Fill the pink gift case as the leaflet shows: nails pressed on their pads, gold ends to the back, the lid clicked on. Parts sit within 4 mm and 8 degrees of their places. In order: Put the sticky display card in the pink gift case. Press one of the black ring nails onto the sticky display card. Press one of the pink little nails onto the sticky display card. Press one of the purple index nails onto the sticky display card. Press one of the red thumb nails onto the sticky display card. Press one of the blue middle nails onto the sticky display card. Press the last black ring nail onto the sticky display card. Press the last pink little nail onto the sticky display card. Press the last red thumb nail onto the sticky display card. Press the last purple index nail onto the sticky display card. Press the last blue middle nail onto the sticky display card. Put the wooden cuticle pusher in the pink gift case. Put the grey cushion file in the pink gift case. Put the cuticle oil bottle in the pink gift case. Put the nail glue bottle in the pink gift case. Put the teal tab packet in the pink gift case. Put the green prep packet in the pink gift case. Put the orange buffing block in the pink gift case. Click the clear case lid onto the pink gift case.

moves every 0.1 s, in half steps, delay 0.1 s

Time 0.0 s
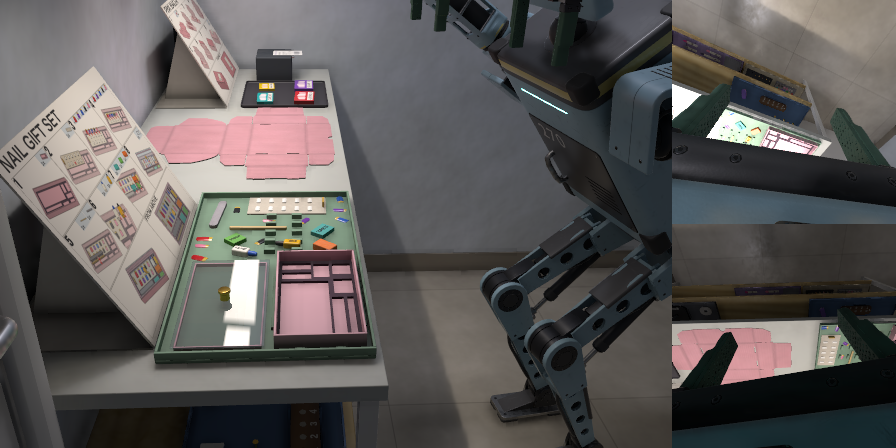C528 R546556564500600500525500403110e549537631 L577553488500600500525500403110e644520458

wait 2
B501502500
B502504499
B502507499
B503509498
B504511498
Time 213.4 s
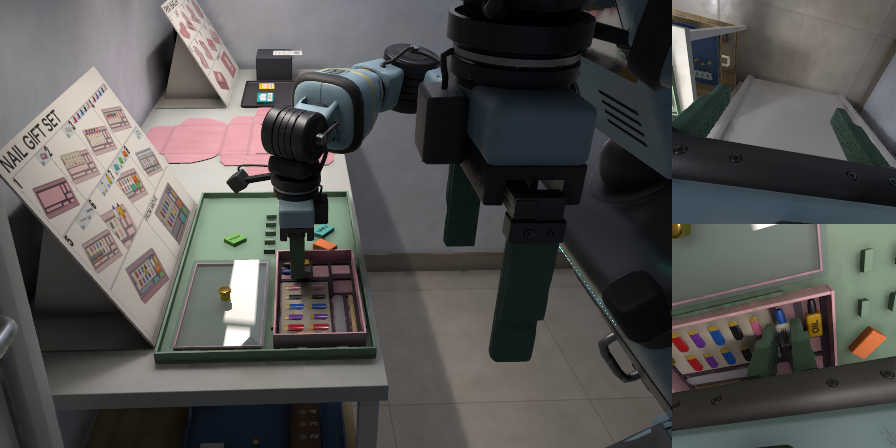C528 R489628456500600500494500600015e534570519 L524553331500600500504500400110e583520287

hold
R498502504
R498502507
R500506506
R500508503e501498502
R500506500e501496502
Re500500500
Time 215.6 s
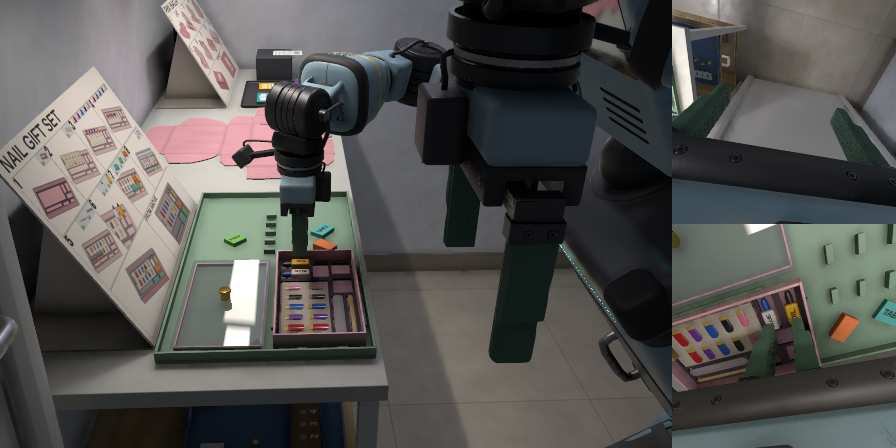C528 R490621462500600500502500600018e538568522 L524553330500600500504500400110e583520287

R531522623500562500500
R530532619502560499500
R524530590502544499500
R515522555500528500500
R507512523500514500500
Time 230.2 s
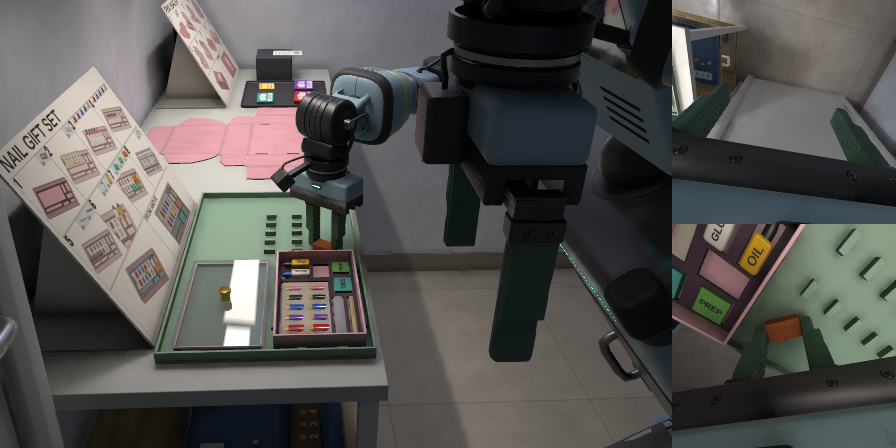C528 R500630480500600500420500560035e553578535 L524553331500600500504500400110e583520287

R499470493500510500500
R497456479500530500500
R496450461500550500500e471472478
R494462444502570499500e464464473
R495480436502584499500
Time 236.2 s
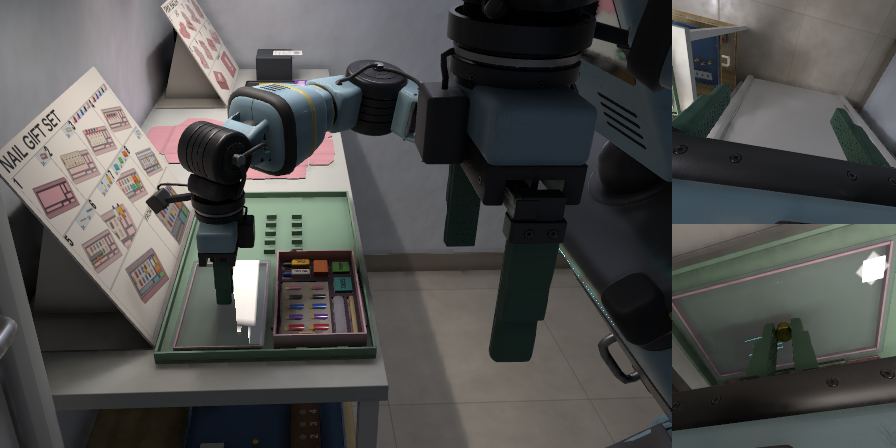C528 R464628441499600500496500600016e518571496 L524553331500600500504500400110e583521287

R503456500
R516438500
R535434501
R568452503
R598482503
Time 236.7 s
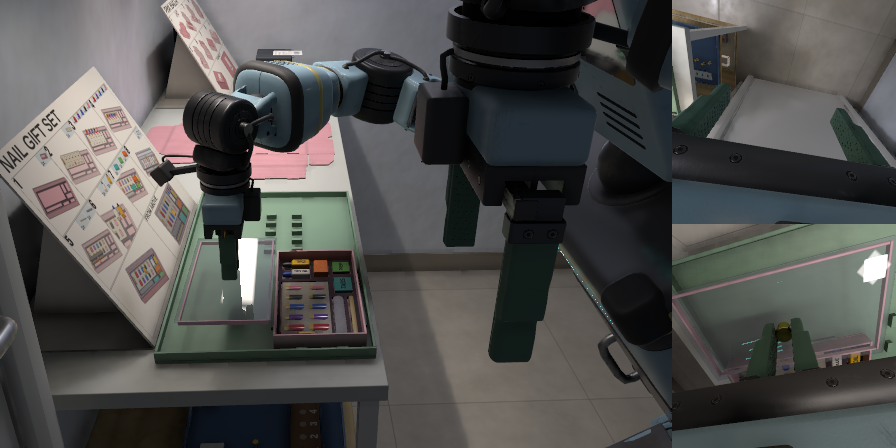C528 R467618441499600500496500600016e520566498 L524553331500600500504500400110e583521287

R609512504e534494552
R603530504500498497500e530500545
R581534502
R551530501
R521516500
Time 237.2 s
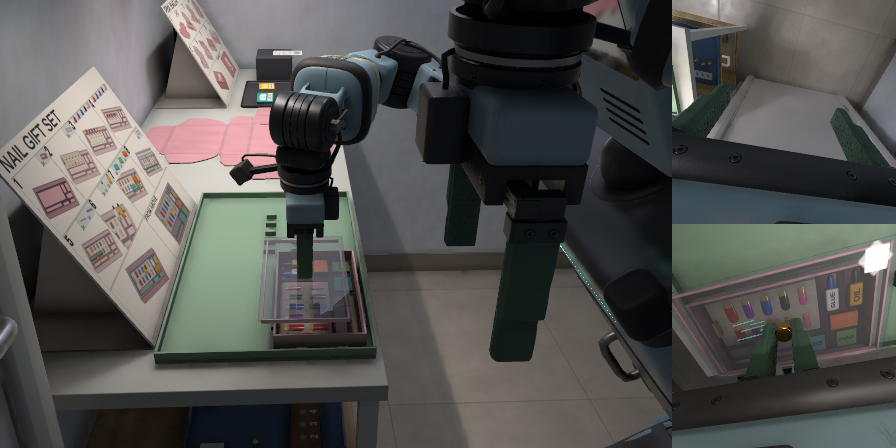C528 R494619442499600500495500600016e528565511 L524553331500600500504500400110e583520287

R506504500
hold
hold
R502502499
R502504499
R502508499
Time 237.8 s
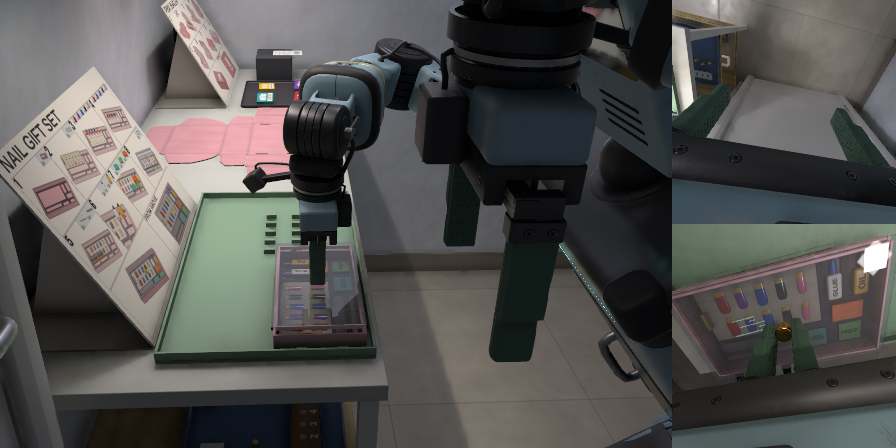C528 R497621442500600500495500600016e528566512 L524553331500600500504500400110e583520287

R500508500
R500508500
R500508500
hold
R500504500
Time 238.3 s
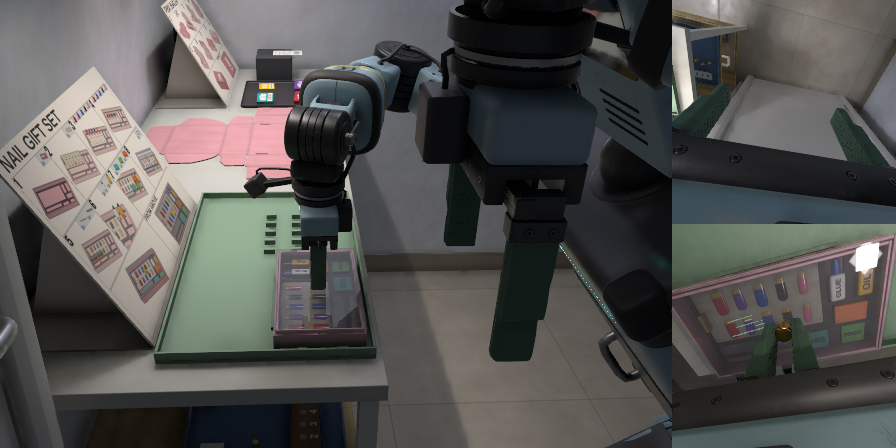C528 R497623442500600500495500600016e528567512 L524553331500600500504500400110e583520287

hold
hold
R500508500
R500512500
R500516500
R500518500
R500520500
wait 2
R500522500
R500526500
hold
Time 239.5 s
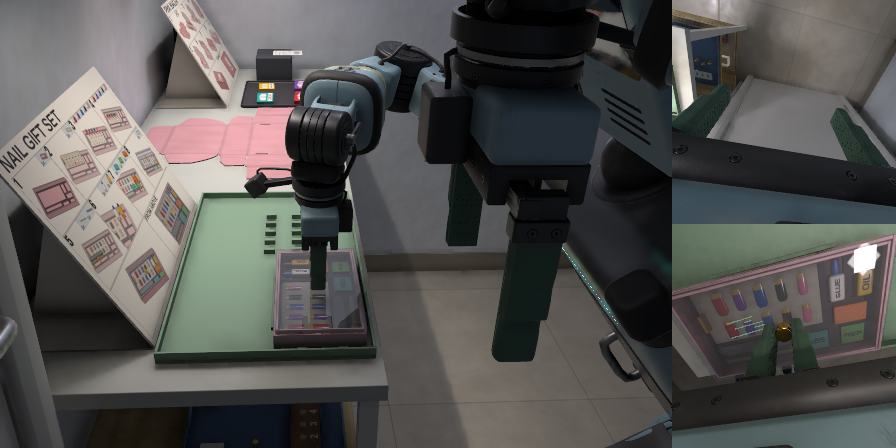C528 R497623442499600500495500600016e528567512 L524553331500600500504500400110e583520287

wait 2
R502510499
R502502499499500498517
R502500499
R502500499500500500500
hold
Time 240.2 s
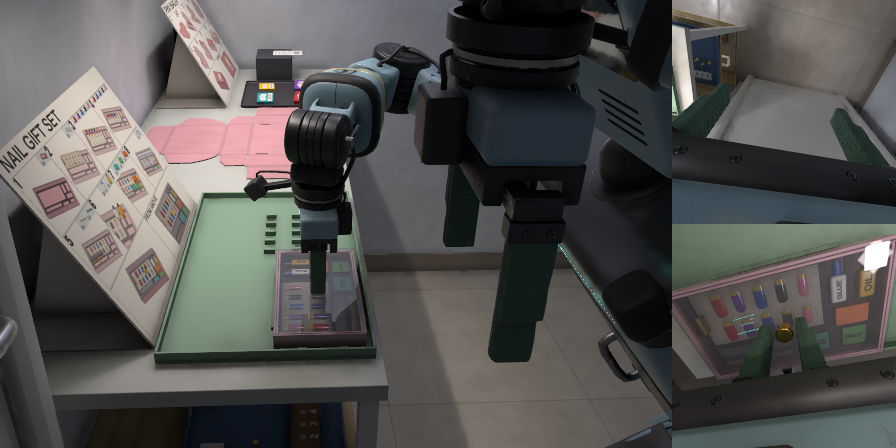C528 R497624442500600500495500600026e528568512 L524553331500600500504500400110e583520287

R500496500
R498480501
R494460500
R486432499
R479412500e501458483
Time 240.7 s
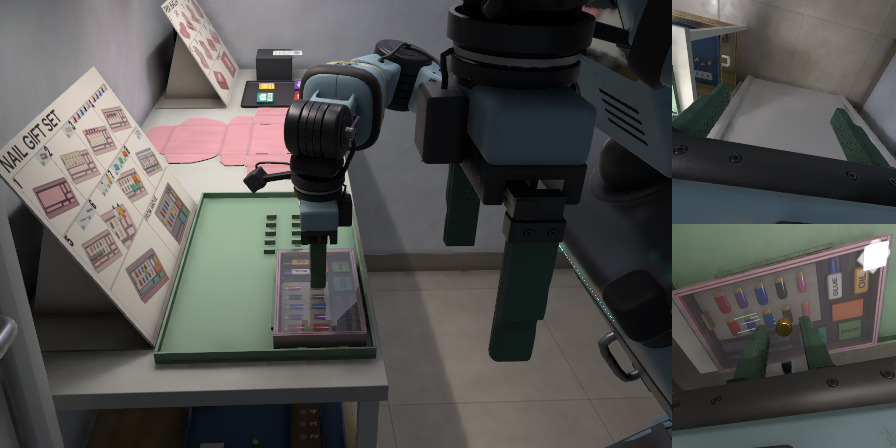C528 R497619442499600500495500600033e528566512 L524553331500600500504500400110e583520287

R479410500e503456482
R483422499e501466483
R492452499e500480487
R497478500
R498494501
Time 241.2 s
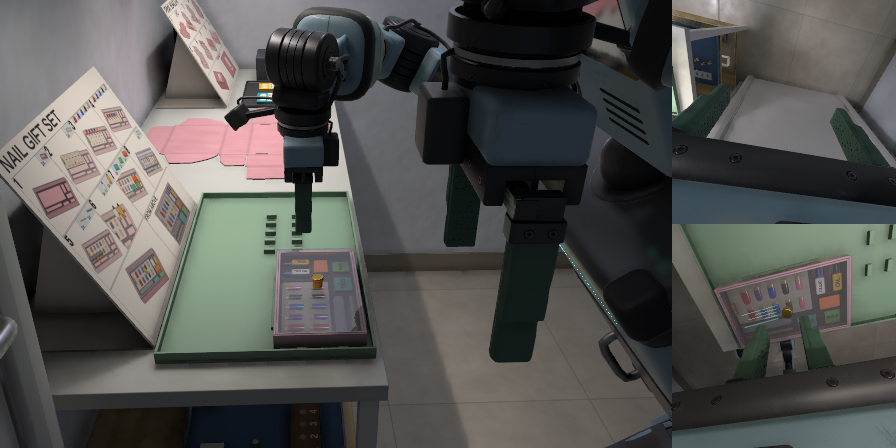C528 R492598442500600500495500600033e529557508 L524553331500600500504500400110e583520287

hold
hold
R500500500
hold
hold
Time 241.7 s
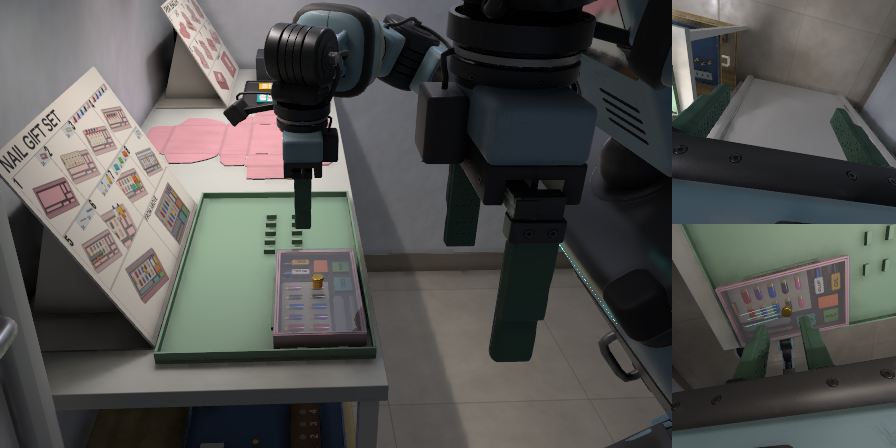C528 R492598442500600500495500600033e529556508 L524553331500600500504500400110e583520287

hold
hold
hold
hold
hold
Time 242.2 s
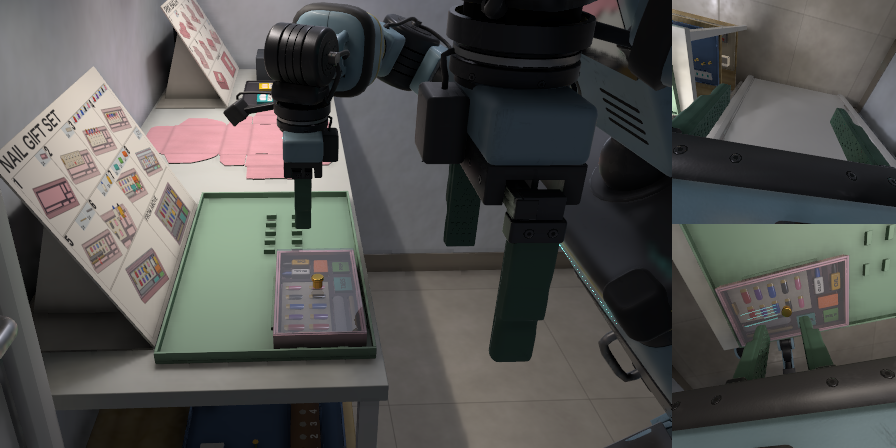C528 R492598442500600500495500600033e529556508 L524553331500600500504500400110e583520287

done
